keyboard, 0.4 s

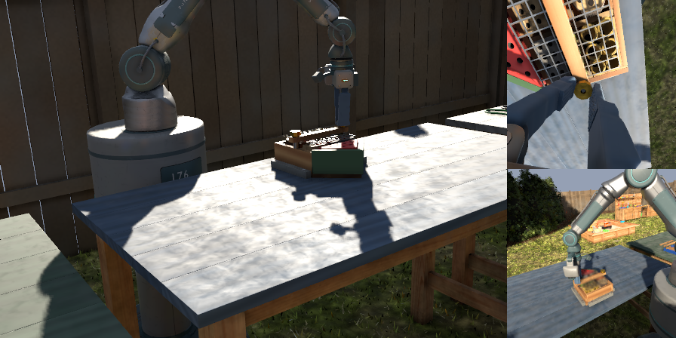R 234 317 1563, -1 100 4, 0 -4 100, 27. Base. Camera 1191, -1 28 96, 100 5 0

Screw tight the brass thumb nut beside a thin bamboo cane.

> d10 s5 e45 x27
